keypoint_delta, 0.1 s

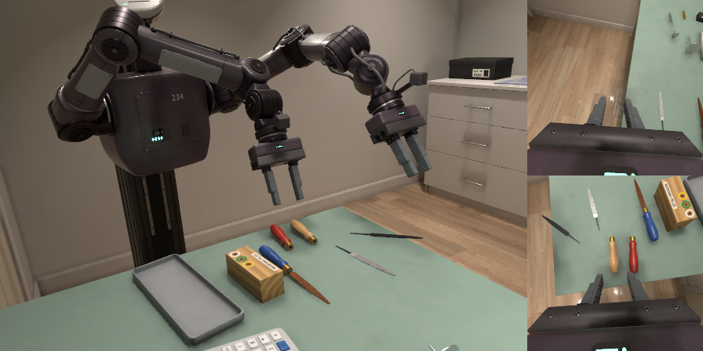R 28 327 820, 18 89 -41, -91 0 -41, 44. L 278 258 754, 33 82 -48, -82 0 -57, 32. Camera 394, -2 32 95, 100 7 0

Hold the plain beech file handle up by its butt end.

R506527487503499502503500501 L500501500
